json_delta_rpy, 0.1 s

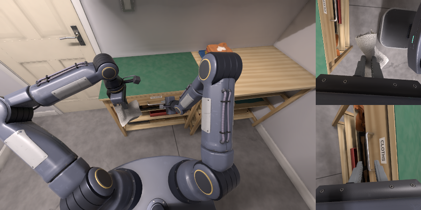R 526 -104 774, 62 36 -70, 75 2 67, 28. L 395 108 982, 0 -7 -100, -100 -1 0, 13. Base. Head -7 54. Camera 45 -8 1452, 58 -7 -81, -12 -99 0

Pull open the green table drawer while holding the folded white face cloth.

{"right": {"position": {"x": 7.4, "y": 5.7, "z": -9.2}}, "left": {"grip": 0.07}}
